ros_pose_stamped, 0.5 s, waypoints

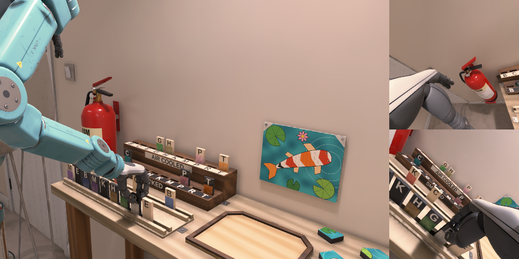R 125 -390 65, 17 -12 -98, 80 -56 21, 12, tips 15 33 124, 21 59 125, 5 59 125. L 409 -20 442, 0 0 -100, -100 0 0, 96, tips 15 12 123, 21 -106 124, 4 -106 125. Base. Camera -699 -619 489, 96 8 -26, 9 -100 3
right_pose: {position: {x: 0.1246, y: -0.3900, z: 0.0646}, orientation: {x: 0.881, y: 0.462, z: 0.051, w: 0.093}}
right_gripper: {position: 0.0115}
right_thumb: {thumb_x: 0.0151, thumb_y: 0.0327, thumb_z: 0.1240}
right_index: {index_x: 0.0210, index_y: 0.0590, index_z: 0.1252}
right_middle: {middle_x: 0.0046, middle_y: 0.0595, middle_z: 0.1252}
left_pose: {position: {x: 0.4093, y: -0.0201, z: 0.4425}, orientation: {x: 0.707, y: -0.707, z: 0.000, w: 0.000}}
left_gripper: {position: 0.0960}
left_thumb: {thumb_x: 0.0152, thumb_y: 0.0120, thumb_z: 0.1231}
left_index: {index_x: 0.0212, index_y: -0.1057, index_z: 0.1242}
left_middle: {middle_x: 0.0041, middle_y: -0.1062, middle_z: 0.1253}
base: {forward: 0.0000, left: 0.0000, turn_left: 0.000}

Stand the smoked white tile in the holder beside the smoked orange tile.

right_pose: {position: {x: 0.1248, y: -0.3892, z: 0.0581}, orientation: {x: 0.879, y: 0.465, z: 0.051, w: 0.092}}
right_gripper: {position: 0.0000}
right_thumb: {thumb_x: 0.0157, thumb_y: 0.0404, thumb_z: 0.1223}
right_index: {index_x: 0.0210, index_y: 0.0534, index_z: 0.1240}
right_middle: {middle_x: 0.0046, middle_y: 0.0547, middle_z: 0.1242}
left_pose: {position: {x: 0.4091, y: -0.0200, z: 0.4425}, orientation: {x: 0.707, y: -0.707, z: 0.000, w: 0.000}}
